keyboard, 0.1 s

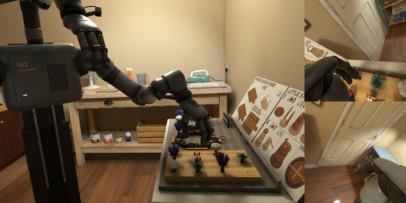R -156 20 591, 0 100 0, 57 0 -82, 96, tips 17 -13 122, 29 106 123, 6 107 125, -18 107 121. L 134 303 747, 0 100 2, -67 -1 74, 59, tips 17 -9 123, 27 -85 125, 6 -85 125, -13 -40 66. Base. Camera 449, -1 21 98, 100 7 0

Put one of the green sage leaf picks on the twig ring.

L> d1 f2 s11 x1
